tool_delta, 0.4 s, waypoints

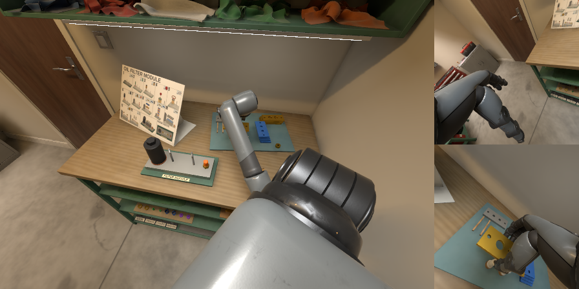R 89 509 582, 0 100 1, 10 -1 100, 48, tips 17 11 124, 26 76 125, 6 76 125, -14 42 57. L -548 369 48, 0 100 0, 74 0 -67, 96, tips 17 13 122, 29 -106 123, 6 -107 125, -18 -107 121. Base. Head -48 48. Camera 623, 0 74 67, 100 0 0

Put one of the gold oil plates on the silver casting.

R613410477501501505485t502526496i499488498m500488497r500500500 L500500500500500500500 B500500500
